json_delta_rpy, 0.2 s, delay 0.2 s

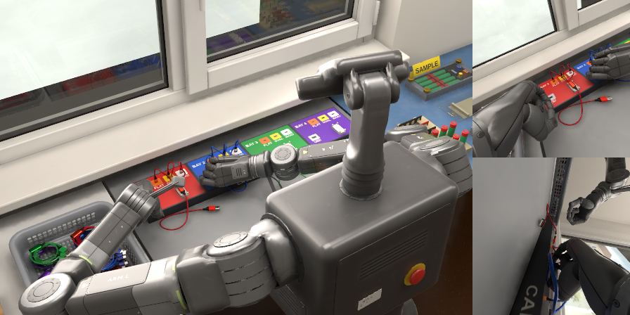R 575 -9 39, 86 24 -44, -17 97 20, 0, tips 12 38 102, 19 60 109, 7 45 63, -10 43 56, -22 42 51. L 496 169 68, 6 -35 -94, -99 12 -11, 0, tips 18 -40 106, 19 -52 108, 6 -44 68, -10 -42 61, -22 -41 55. Base. Camera -482 551 1160, 64 -39 -67, -52 -85 0

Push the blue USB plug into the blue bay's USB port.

{"right": {"position": {"x": 1.2, "y": 0.2, "z": 4.1}}, "left": {"position": {"x": 0.6, "y": 0.0, "z": -0.4}}}
